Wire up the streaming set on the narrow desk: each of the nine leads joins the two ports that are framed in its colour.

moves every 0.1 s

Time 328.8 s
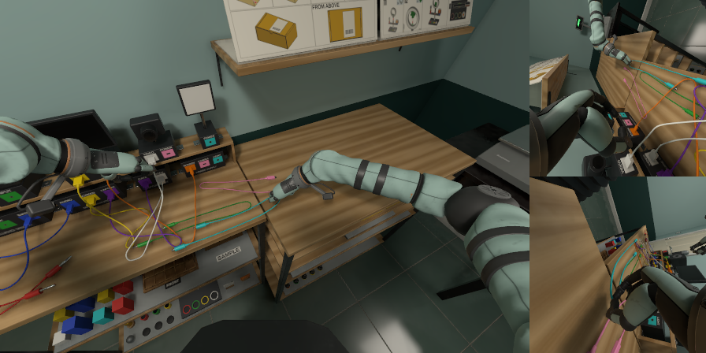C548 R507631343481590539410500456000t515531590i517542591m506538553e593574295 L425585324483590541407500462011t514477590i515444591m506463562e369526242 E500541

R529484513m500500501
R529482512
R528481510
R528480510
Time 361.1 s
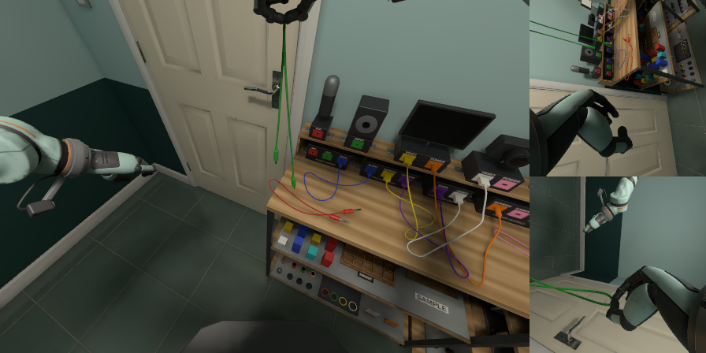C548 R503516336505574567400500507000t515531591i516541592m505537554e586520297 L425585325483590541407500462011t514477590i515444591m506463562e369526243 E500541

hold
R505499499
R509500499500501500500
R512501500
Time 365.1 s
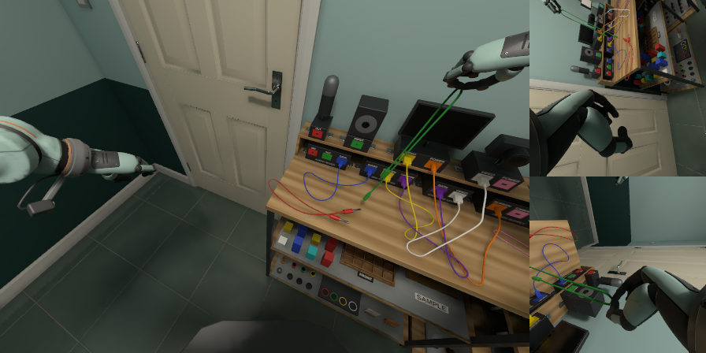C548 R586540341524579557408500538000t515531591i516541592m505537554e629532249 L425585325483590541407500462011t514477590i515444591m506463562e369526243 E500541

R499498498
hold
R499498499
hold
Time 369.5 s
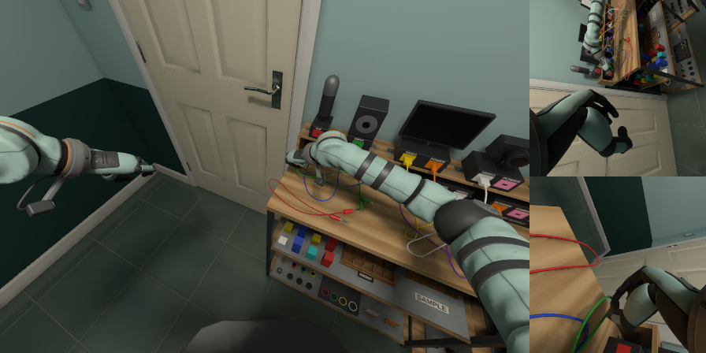C548 R524624371519590539409500543000t514531591i516541592m505538553e589582294 L425585324483590541407500462011t514477590i515444591m506463562e369526242 E500541

R482517507
R484515506
R486513505
R488512505t501506497i501494496
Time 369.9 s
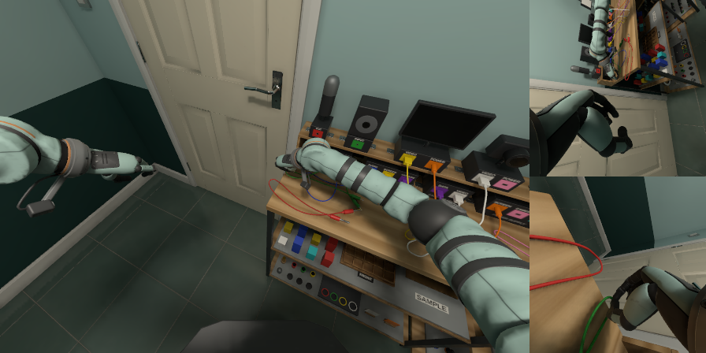C548 R516632374519590539410500543000t514531591i516541592m505538553e580585296 L425585324483590541407500462011t514477590i515444591m506463562e369526242 E500541

R489510504t501504498i501496497
R491507503m500499501
R494505502t500504498
R496503501m500499502
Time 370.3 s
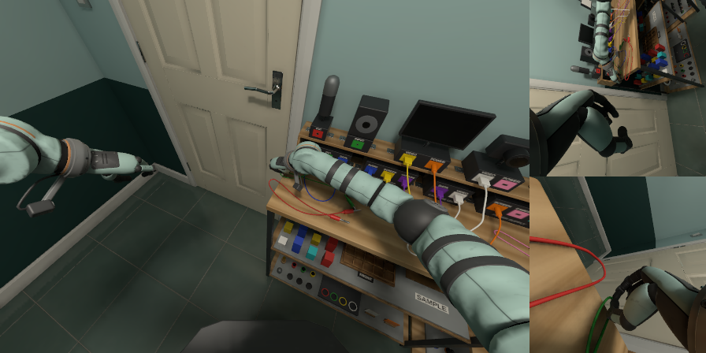C548 R512636376519590539410500543000t515531591i517541592m505537553e574587297 L425585324483590541407500462011t514477590i515444591m506463562e369526242 E500541

R498501500
hold
hold
R501498499
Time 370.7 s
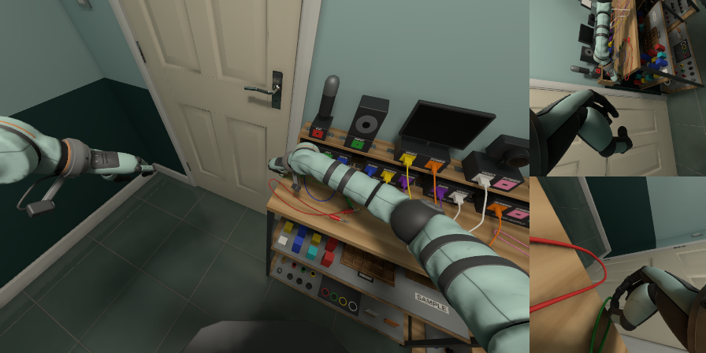C548 R511637377519590540409500543000t515531591i517541592m505537555e573587297 L425585324483590541407500462011t514477590i515444591m506463562e369526242 E500541

hold
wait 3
R501498499
hold
R502498499
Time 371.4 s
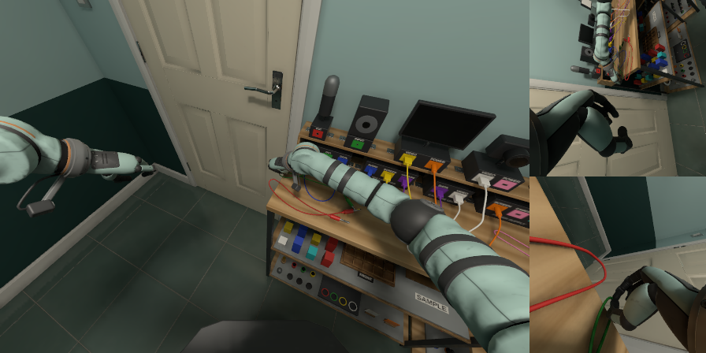C548 R511637377519590540410500543000t515531591i517541592m505537555e573587297 L425585324483590541407500462011t514477590i515444591m506463562e369526242 E500541

hold
hold
hold
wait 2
Rt500500499i499501499m500500503
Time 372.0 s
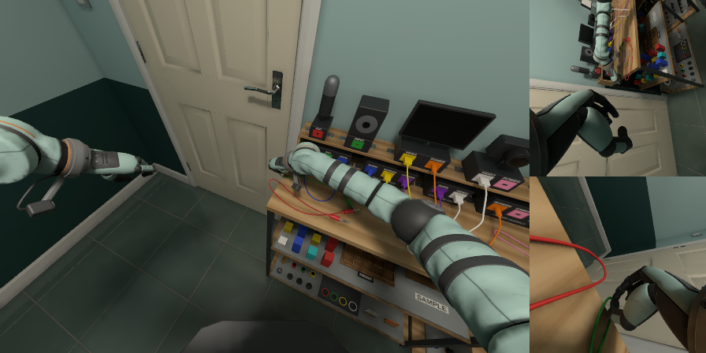C548 R511637377519590540410500543000t515531591i517541592m505537555e573587297 L425585324483590541407500462011t514477590i515444591m506463562e369526242 E500541

Rt500495500i499509500m500500505
Rt500493500i498513500m500499504
Rt500493500m500500502
Ri499507500m500500502
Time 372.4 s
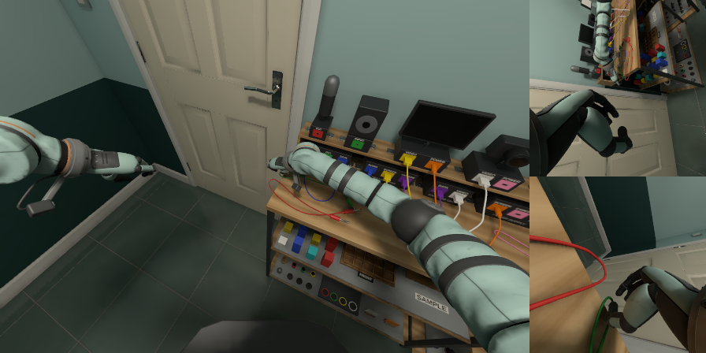C548 R511637377519590540410500543007t515525590i515553591m505536559e573587297 L425585324483590541407500462011t514477590i515444591m506463562e369526242 E500541

Rm500500503
Rm500500503
R501495499
R501486498
R503475497
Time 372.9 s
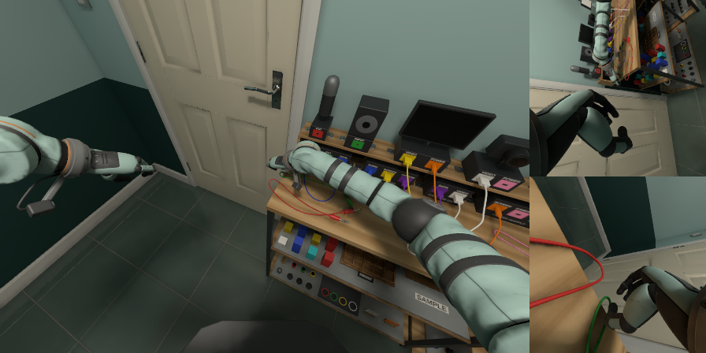C548 R512636377519590540410500543009t515524590i515555591m505536562e574586297 L425585324483590541407500462011t514477590i515444591m506463562e369526242 E500541

R507465494500501500500
R512457490500505500500t500498500i500502500
R518451486500511500500
R522449482500517500500
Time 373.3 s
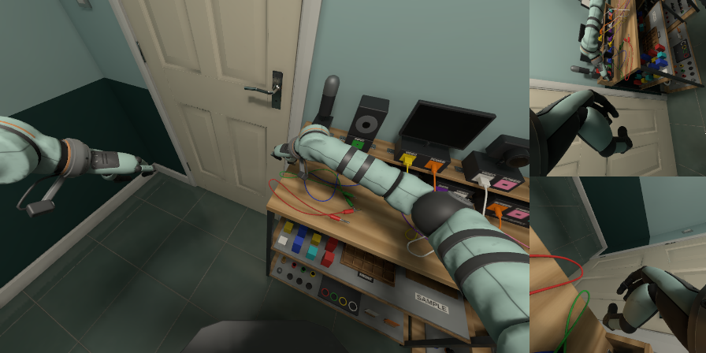C548 R516617373522590538413500550011t514522590i515557591m505537562e582580297 L425585324483590541407500462011t514477590i515444591m506463562e369526242 E500541

R525449479500519500500
R528453476499520500500
R534462471499520500500
R540472467500520500500
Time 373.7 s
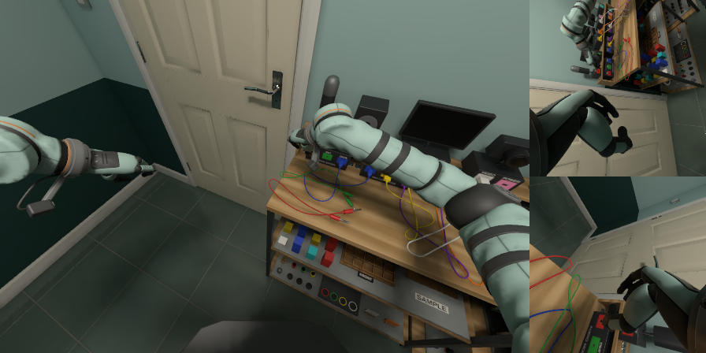C548 R529598362531590530431499573012t514522590i514557591m505537562e593573295 L425585324483590541407500462011t514477590i515444591m506463562e369526242 E500541

R544486464500520500500
R545500462499520500500
R544513463499520499500
R540524466499520499500
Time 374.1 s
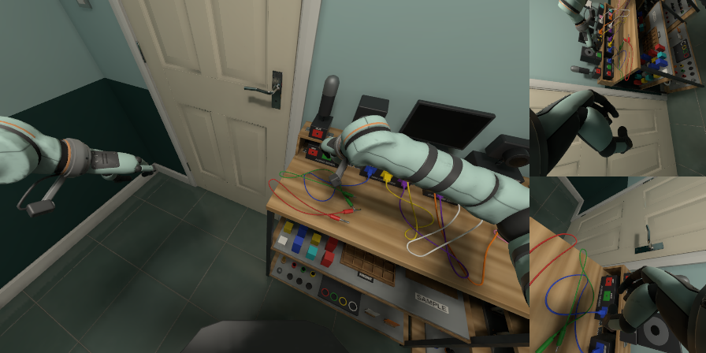C548 R548597347539590521455499589012t515522590i514557591m505537562e607570286 L425585325483590541407500462011t514477590i515444591m506463562e369526243 E500541

R535533471499520500500
R530537475499518500500
R524537480499514499500
R517534485499509499500
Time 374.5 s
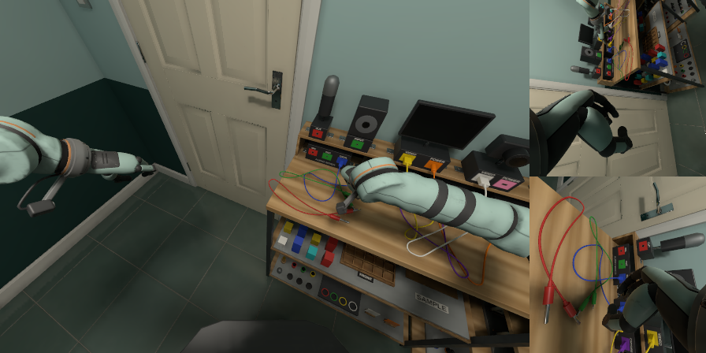C548 R561613336543590509479500598012t515522590i514557591m505537562e614576276 L425585325483590541407500462011t514477590i515444591m506463562e369526243 E500541

R510530491500504500500
R505525495500501500500
R502519497
R500512499
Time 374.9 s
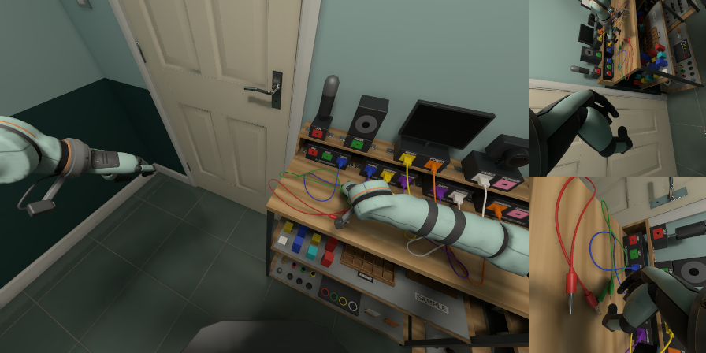C548 R564624333543590507483500599012t515522590i514557591m505537562e615581272 L425585325483590541407500462011t514477590i515444591m506463562e369526243 E500541

R500505499
hold
hold
hold
hold
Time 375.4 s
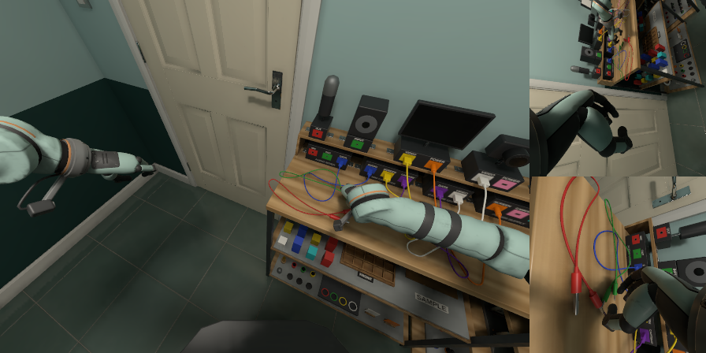C548 R564626333543590507483500599012t515522590i514557591m505537562e615582272 L425585325483590541407500462011t514477590i515444591m506463562e369526243 E500541

R500508500500501500500
R499518501
R499521501
R500519500
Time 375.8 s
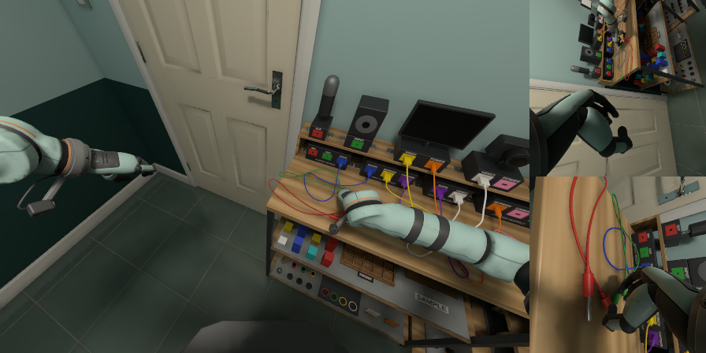C548 R563634334543590507484500599012t515522590i514557591m505537562e613585271 L425585325483590541407500462011t514477590i515444591m506463562e369526243 E500541

R500514499
R500509499
R500504499
hold
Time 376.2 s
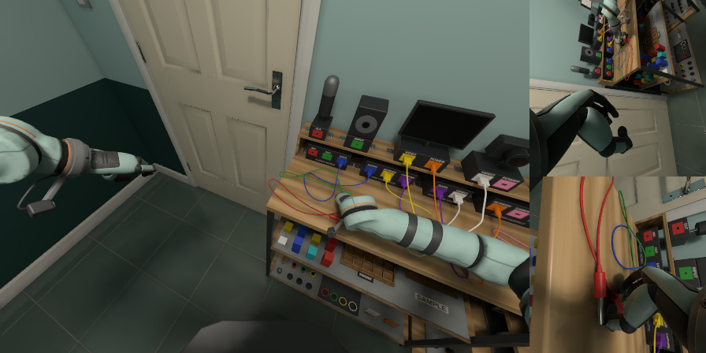C548 R563637334543590507484500599012t514522590i514557591m505537562e612587271 L425585325483590541407500462011t514477590i515444591m506463562e369526243 E500541

hold
Rt500503500i500498500
Rt500505500i500496500
hold
Ri500496501
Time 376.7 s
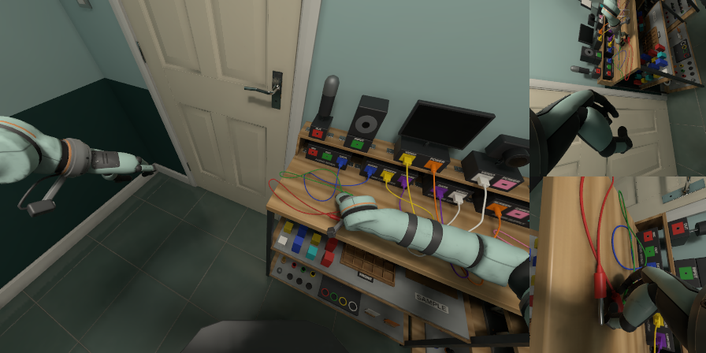C548 R563637334543590507484500599008t514525590i515555591m505537562e612587271 L425585325483590541407500462011t514477590i515444591m506463562e369526243 E500541

Ri500496501
Ri500496501
Rt500502500i500495500
hold
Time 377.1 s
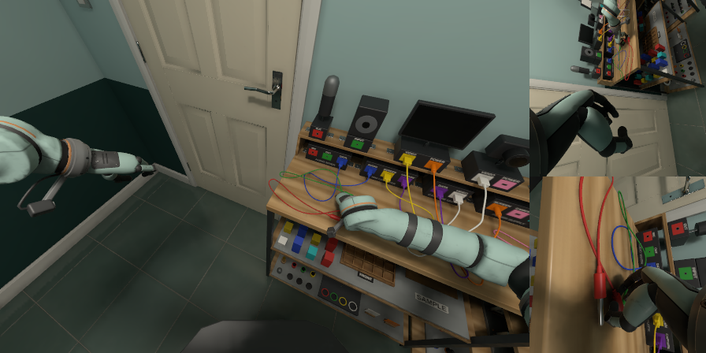C548 R563637334543590507484500599005t514527590i515552591m505537562e612587271 L425585325483590541407500462011t514477590i515444591m506463562e369526243 E500541

Rt500498500i500499500
Rt500501499i500498499m500500499
Rt501504498i501496498m500500497
Rt501506497i501495497
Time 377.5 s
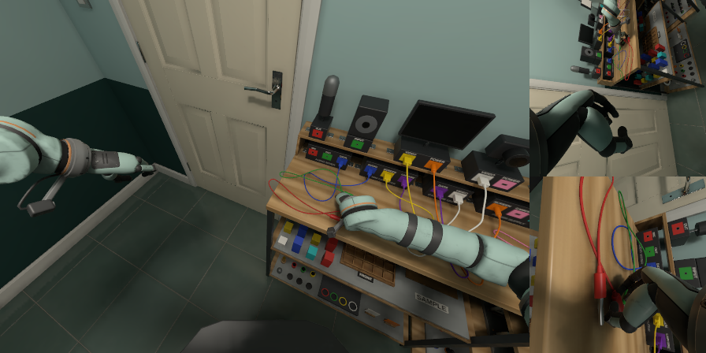C548 R563637334543590507484500599004t514527590i515550591m505537561e612587271 L425585325483590541407500462011t514477590i515444591m506463562e369526243 E500541

Ri501495498m500500497
Rt501505498i501495499m500500497
hold
Rm500500497
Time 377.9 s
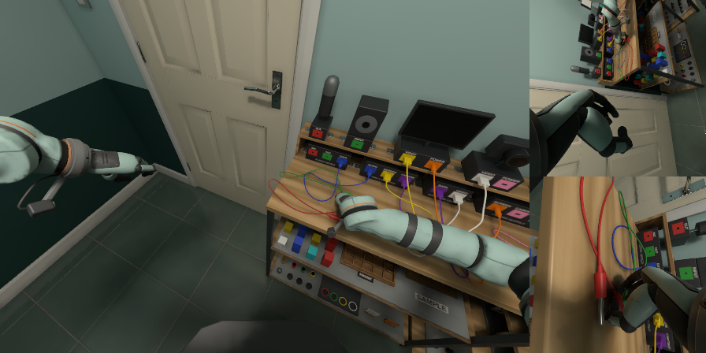C548 R563637334543590507484500599003t515528589i516550590m505537558e612587271 L425585325483590541407500462011t514477590i515444591m506463562e369526243 E500541

Rt501506498i501495498
R501498499
R501491499i501494498m500500498
R500482500t500505498i500495498m500500498
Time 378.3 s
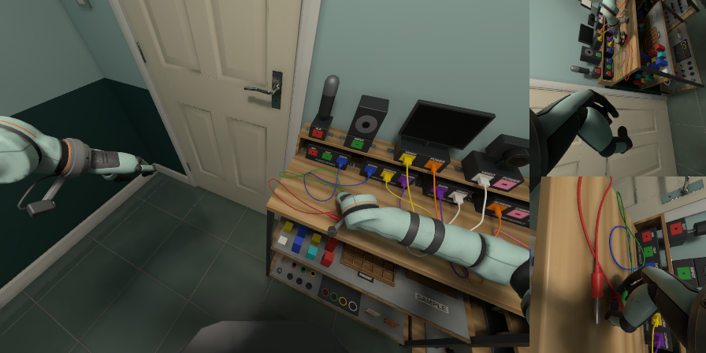C548 R563636334543590507484500599002t515528590i516550591m505537555e613587271 L425585325483590541407500462011t514477590i515444591m506463562e369526243 E500541

R496472504500499500500t501503499i500497499m500501498
R491465510500497500500t501502499i500498499m500501500
R487464516500489500500
R483465520500480500500m500500502e501476515
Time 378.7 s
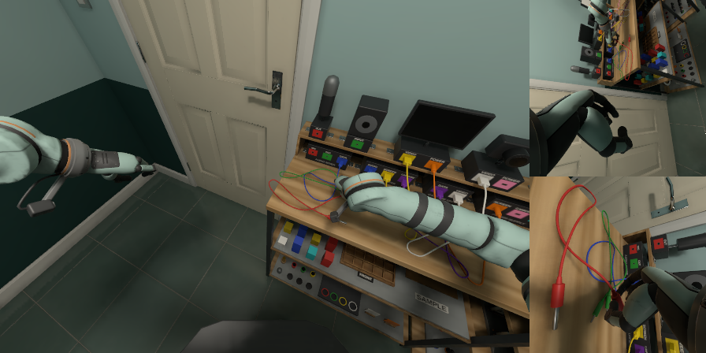C548 R559621340542590512472500596004t515527590i515550591m505538554e612582275 L425585325483590541407500462011t514477590i515444591m506463562e369526243 E500541

R480468524500476501500t500503499
R479471527500476501500i500497499
R476480530500476501500t500504499i501496499
R474491533500475501500t500505498m500500499
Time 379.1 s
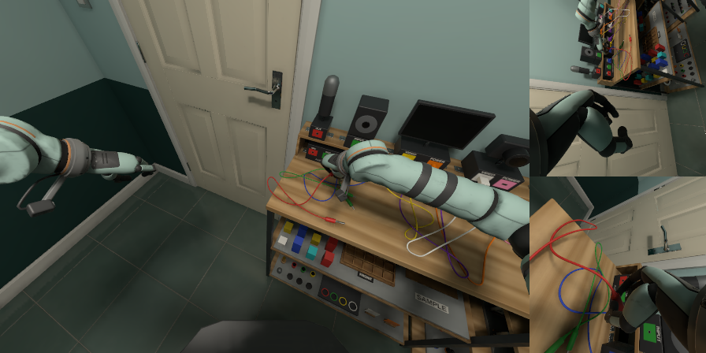C548 R548611353535590526439501580003t515527590i515550591m505537555e610573282 L425585325483590541407500462011t514477590i515444591m506463562e369526243 E500541

R474504533500475501500i501495498m500500498
R476516531501476501500t501506497i501494497
R479522528501477501500
R483523525500479501500t501507497i501494497
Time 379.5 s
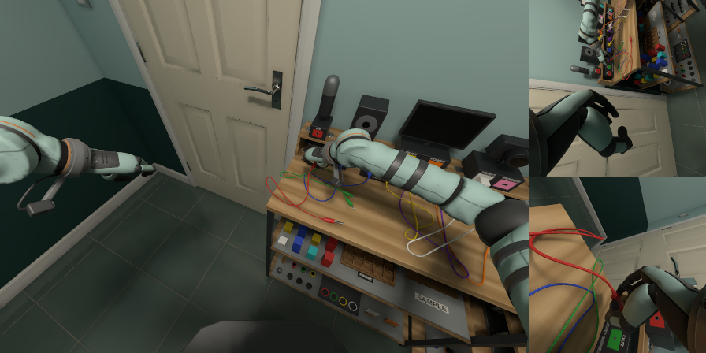C548 R538618367523591535416501554003t515528590i516549591m506537553e602575289 L425585324483590541407500462011t514477590i515444591m506463562e369526242 E500541

R488524524500485501500
R494522523501491501500
R501518520
R506514516
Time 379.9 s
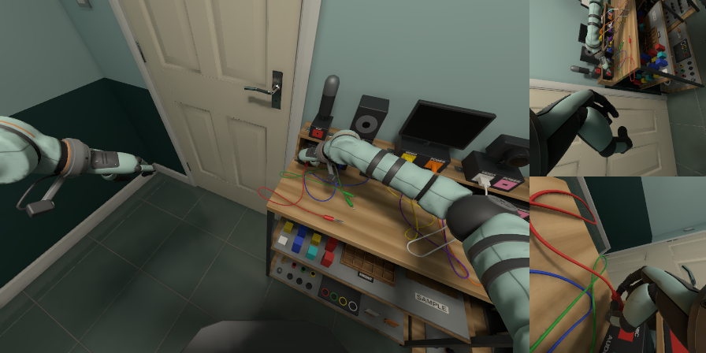C548 R535627377518591538410500543003t515528590i516549591m506537553e594578293 L425585324483590541407500462011t514477590i515444591m506463562e369526242 E500541

R507508511
R505503507
R503500504t501505498i500496498m500501499
Rt501503499i500497499m500501500
